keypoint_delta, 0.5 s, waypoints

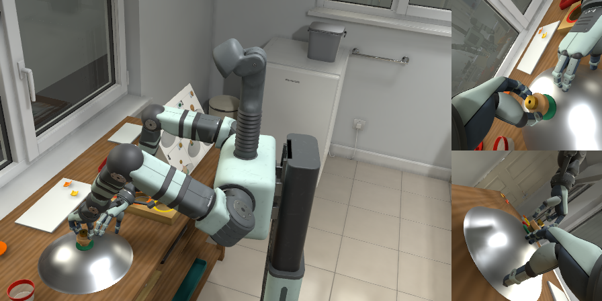R -323 1088 1233, -26 87 -42, -46 -49 -74, 80, tips 13 -7 104, 20 86 105, 5 85 105, -8 33 56. L -376 1018 1143, 1 100 -1, 83 -1 -56, 36, tips 13 -15 105, 20 -64 105, 5 -64 106, -8 -34 55. Base. Camera 1131, 4 51 86, 100 -7 0

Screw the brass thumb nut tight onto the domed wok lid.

R499507499499493495510513515t500500500i500500500m500486502r500500500 L497499502500501551499500447t500500500i500501500m500501500r500500500 B500500500
